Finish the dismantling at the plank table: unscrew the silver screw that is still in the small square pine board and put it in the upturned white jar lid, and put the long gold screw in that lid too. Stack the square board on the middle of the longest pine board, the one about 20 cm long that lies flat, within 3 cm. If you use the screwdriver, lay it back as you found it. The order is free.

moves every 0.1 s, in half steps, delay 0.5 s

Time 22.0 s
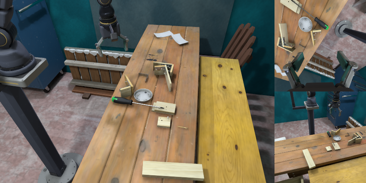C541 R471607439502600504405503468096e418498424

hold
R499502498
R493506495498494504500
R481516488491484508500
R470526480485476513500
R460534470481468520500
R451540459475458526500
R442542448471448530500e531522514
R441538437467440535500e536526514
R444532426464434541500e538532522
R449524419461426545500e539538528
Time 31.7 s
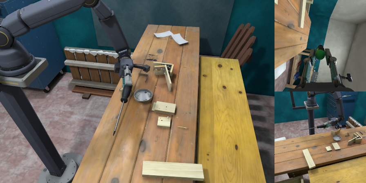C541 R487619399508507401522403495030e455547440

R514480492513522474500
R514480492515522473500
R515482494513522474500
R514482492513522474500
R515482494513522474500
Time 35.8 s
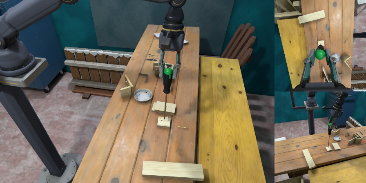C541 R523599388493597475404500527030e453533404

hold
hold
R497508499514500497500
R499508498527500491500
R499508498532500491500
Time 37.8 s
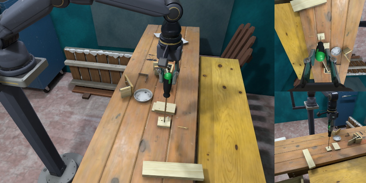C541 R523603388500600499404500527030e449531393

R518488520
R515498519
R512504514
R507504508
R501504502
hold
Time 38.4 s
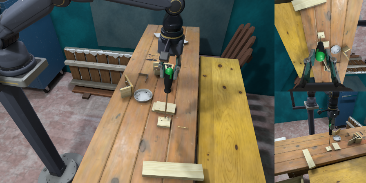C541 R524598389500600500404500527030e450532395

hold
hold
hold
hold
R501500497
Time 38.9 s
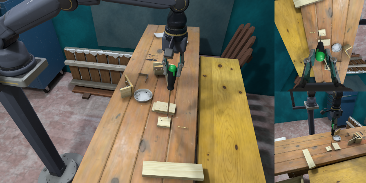C541 R527599393500600500404500527030e452535397

R502502496
hold
R502502499
hold
R500502500
R500504500
R500506500
hold
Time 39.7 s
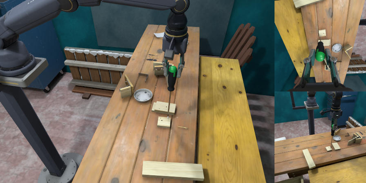C541 R527599392500600500404500527030e453536397

hold
R498500501
R496498500
hold
R498498501500506500500
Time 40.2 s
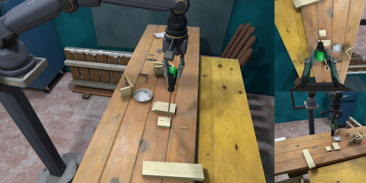C541 R527600392500600500404500527030e453536397

R500498500500540500500
R500498500500576500500
R501500502500590500500
R501500502500592500500
R500500500500594500500
R500500500500588500500e498498501
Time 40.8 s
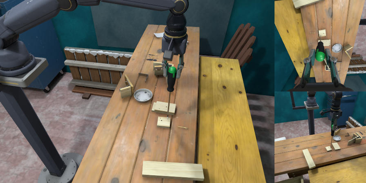C541 R526600392500600500404500529030e452535397

R498508501500554500500
R497518499500510500500
R498518501500456500500
R498518501500412500500
R498518501500392500500
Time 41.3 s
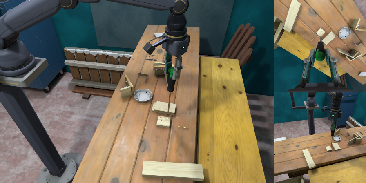C541 R526600392500600500456500590030e453535400

R497518499501386502500
R497518499499386503500
R497518499499396503500
R497518499499434503500
R497518499499474503500
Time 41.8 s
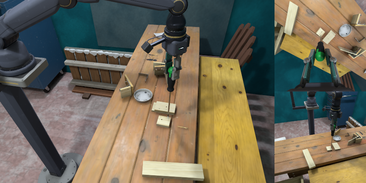C541 R526600392501600500448501586030e452534399

hold
hold
R496518500
R494518501499490503500
R494518501499454503500
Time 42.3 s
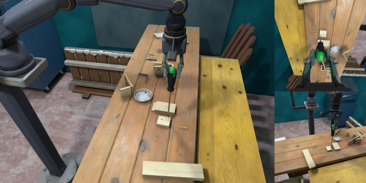C541 R526600392501600501401501513030e452534396

R497518502499414503500
R496518500498396504500e504516484
R497518499498392504500
R496518498498390504500
R496518498498392504500
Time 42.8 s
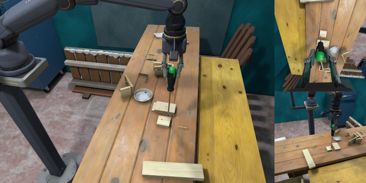C541 R526600392501600500400501509030e451534396

R496518498498392504500
R496518498498392504500
R496518498497392502500
R495518496495390503500
R498518497495390503500e503516489
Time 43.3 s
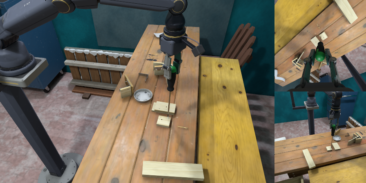C541 R526600393502600501432502427030e451535393

R498518497496392500500e502516487
R498518497496392500500e500512488
R500518496496392500500
R501518497497392499500
R501518497497392499500
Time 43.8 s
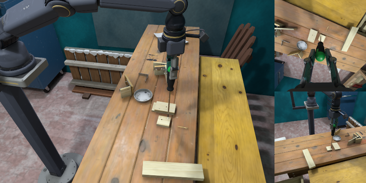C541 R526600393501600502525502403030e451537390

R502518499497392499500
R502518499499392498500
R500518500499392498500
R500518500499392498500e499514482
R502518499500390500500
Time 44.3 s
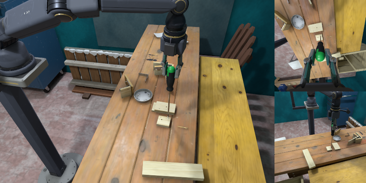C541 R526600393500600501595501469030e451540388

R502518499500390500500
R500518500500392500500
R500518500501400502500
R499518498501436502500
R497518499501474502500
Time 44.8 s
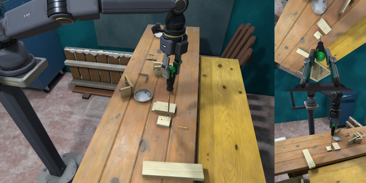C541 R526600393500600499577500563030e451541386

hold
hold
R501508502
R502500503
R501498502
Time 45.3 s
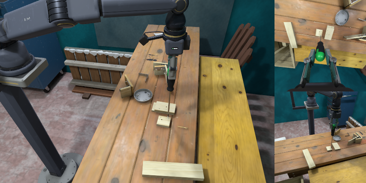C541 R526600393501600500502500600030e451543385

R500498500500506500500
R502498499500544500500
R502498499500584500500
R501498502502602499500e498496501
R501498502499606498500e497496499
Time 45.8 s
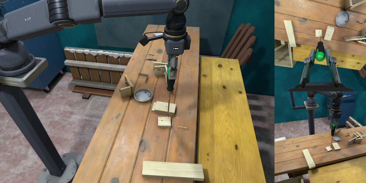C541 R526600393500600500500500600030e452543386

R500500500500606500500
R500500500500606500500
R500498500500606500500
R500498500500604500500
R500500500500606500500
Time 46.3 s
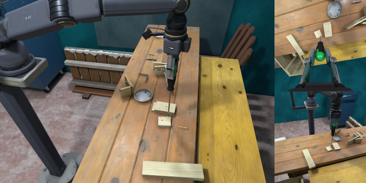C541 R526600393500600500550500586030e452543387

R500500500500606500500
R500500500500604500500
R500500500500606500500e498496501
R500498500500606500500
R499500498500606500500
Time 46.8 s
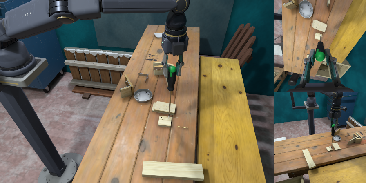C541 R526600393500600500600500503030e452541388

R500498500500606500500
R498498501500606500500
R500500500500604500500
R500500500500604500500
R500500500500606500500e499496503
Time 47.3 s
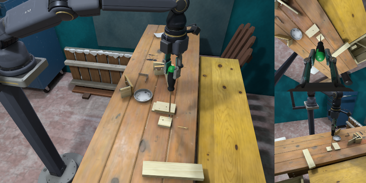C541 R526600393500600500555500417030e452539390

R500500500500606500500
R500500500500606500500
R500498500500606500500
R500500500502604499500
R500500500499604498500
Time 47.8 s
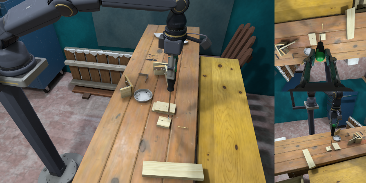C541 R526600393500600500459500409030e452537393

R500498500500606500500
R500498500500606500500
R500500500500606500500
R500500500500606500500e500496504
R500500500500604500500e499498503
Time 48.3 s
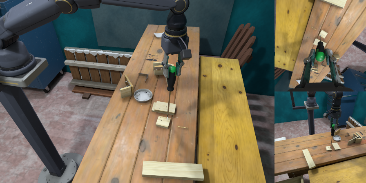C541 R526600393500600500401500487030e452536395

R500502500500598500500
R498508501500560500500
R496516500500514500500
R496518500500458500500
R497518499500414500500
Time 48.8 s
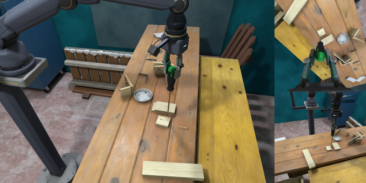C541 R526600393500600500437500577030e452535398

R497518499499396503500
R498518501498392501500
R497518499498390501500
R499518498499390503500
R499518498499390503500e503514482
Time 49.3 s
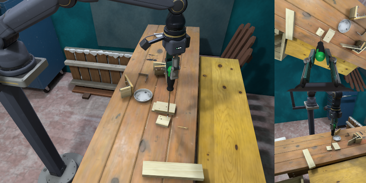C541 R526600393501600500465500594030e452533399

R497518499498390501500e501512481
R497518499498390501500e500512484
R497518499499392503500
R497518499499392503500
R497518499499390503500
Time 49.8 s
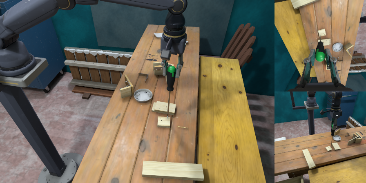C541 R526600393501600500403501522030e452534396

R497518499498390501500
R498518497498390501500
R498518497497390502500
R499518498497390502500
R498518497496390500500e502516487
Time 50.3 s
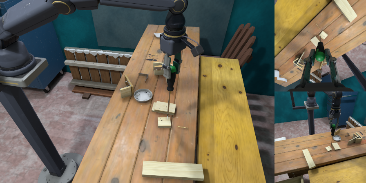C541 R526600393501600501429501430030e451536392

R498518497496390500500e501516486
R500518496497392499500
R500518496497392499500
R501518497497390499500
R501518497497390499500
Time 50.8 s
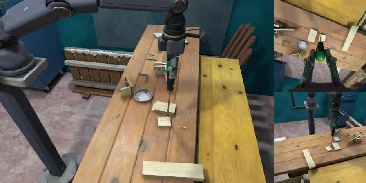C541 R526600393500600502523501403030e451537390

R502518496496392498500
R502518496498392497500
R502518499499390498500e500516484
R503518501499390498500
R503518501502390499500
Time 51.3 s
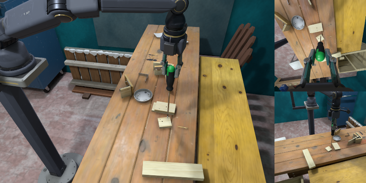C541 R526600393499600501595501468030e451540388

R502518499502390499500
R500518500502390499500
R501518502502398499500
R500518500500436500500
R500518500502476499500
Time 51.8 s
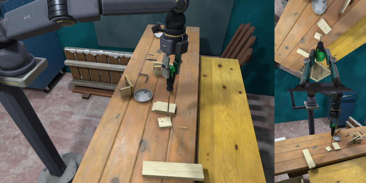C541 R526600393499600499578501563030e452542386

hold
R500518500501496502500
hold
hold
R500508500
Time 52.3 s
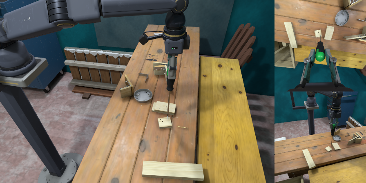C541 R526600393500600499502501600030e451543385

R501500502
R501498502
R500498500500506500500
R499498498500544500500e500502496
R499498498500584500500
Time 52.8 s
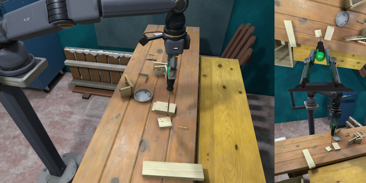C541 R526600393501600500500500600030e451543385

R500500500500602500500
R501500502500606500500
R500498500500606500500
R500498500499604498500
R500500500499606498500
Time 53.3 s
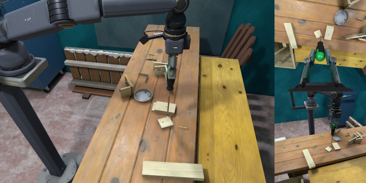C541 R526599393500600500514500599030e452543385

R500500500500606500500e499498503
R500498500502604499500
R500500500500606500500
R500498500500606500500
R500500500500606500500
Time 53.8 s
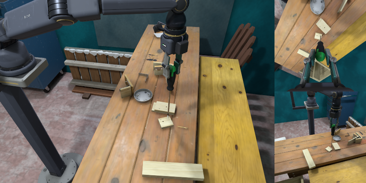C541 R526599393500600500591500542030e451541387

R500500500500606500500
R500498500500606500500
R500498500500604500500e499498503
R500500500502606499500
R500502500502606499500
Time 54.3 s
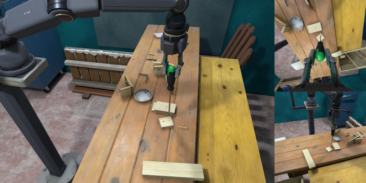C541 R526599393500600500584500445030e451539388

R500500500500604500500
R500498500500604500500
R500498500500606500500
R500500500500606500500
R500500500500606500500
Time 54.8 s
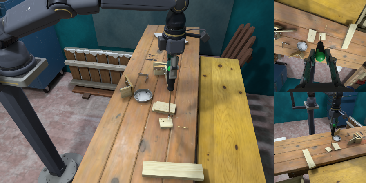C541 R526599393500600500497500400030e451538390

R500500500500606500500e500498504
R500498500500606500500
R500500500500604500500
R500500500500604500500
R500498500500606500500
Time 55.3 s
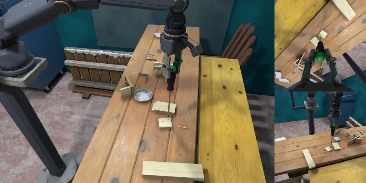C541 R526599393500600500414500449030e452536394

R500498500499606498500
R500500500499606498500
R500502500502598499500
R498510501500560500500
R496518500500514500500e498502492
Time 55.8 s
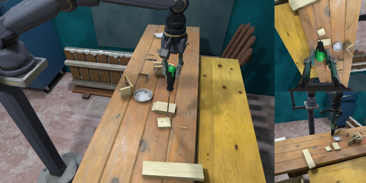C541 R526599393499600500411500546030e452535396

R497520499500458500500
R497520499501414502500
R498520501499396503500
R497520499498392501500
R496520498498390501500
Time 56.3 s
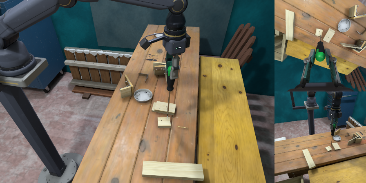C541 R526600393500600500477500597030e452533399

R498520497498390501500
R499520498498390501500
R499520498498390501500e502516483
R500520500498392501500e502516483
R499520498498390501500e501514486
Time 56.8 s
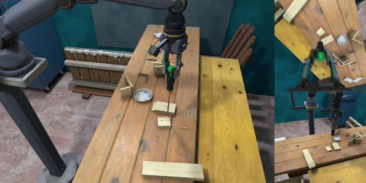C541 R526600393501600500419500559030e451533396

R499520498498390501500e501512486
R497520499498390501500
R497520499498390501500
R499520498499390503500
R499520498497390502500
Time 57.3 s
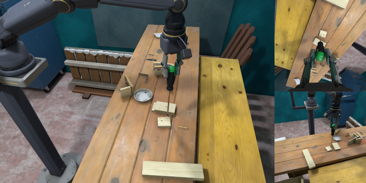C541 R526599393500600500407501463030e451535393

R496520498498390501500
R498520497498392501500
R498520497497392502500e504518486
R499520498496390500500
R500520496497390499500
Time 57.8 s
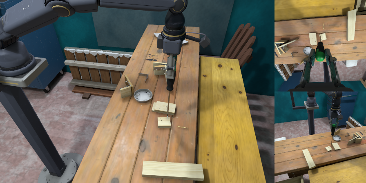C541 R526599393501600501483501402030e451537390

R500520496497390499500
R501520497497390499500
R501520497497390499500
R502520499497392499500e501516486
R502520499499392498500
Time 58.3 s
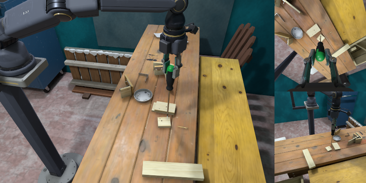C541 R525599393500600501574501433030e451539388

R502520499499390498500
R502520499502390499500
R502520499502390499500
R502520499502390499500
R500520500502398499500
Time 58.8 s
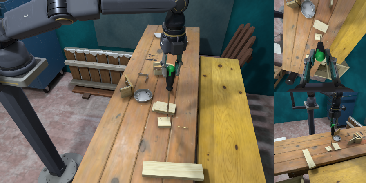C541 R525599393499600500596501527030e451541386

R500520500500436500500
R500520500501474502500
hold
hold
R500510500500498500500
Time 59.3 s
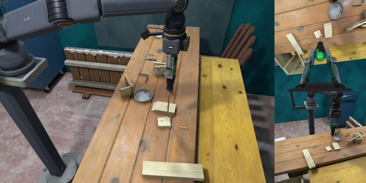C541 R526599393500600500527500596030e451543385

R500500500
R500498500
R500498500500506500500e501508497
R502498499500544500500
R501500497500584500500
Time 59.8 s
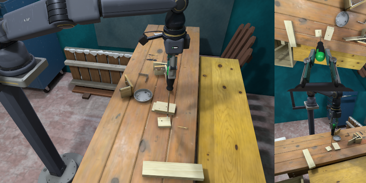C541 R526599393500600500500500600030e451543385

R500498500500602500500
R498500501502604499500
R500498500500604500500
R502498499500606500500
R500500500500606500500e499498503
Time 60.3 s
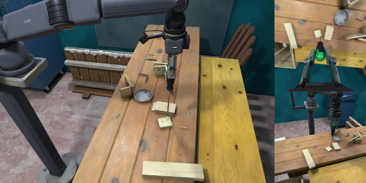C541 R526599393500600500514500599030e452544385

R498500501500606500500e500498500
R500500500500606500500
R500500500500606500500
R500498500500606500500
R500498500500604500500
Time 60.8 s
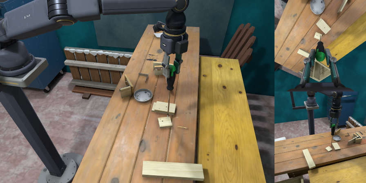C541 R526599393500600500591500542030e451541387

R500500500500604500500
R500500500500606500500
R500498500500606500500e499496503
R500498500500606500500
R499500498500606500500
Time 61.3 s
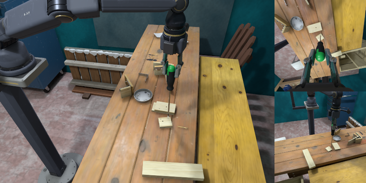C541 R526599393500600500583500445030e451540388

R500500500500604500500
R500500500500604500500
R500500500500606500500
R500500500500606500500
R500500500500606500500e498494504
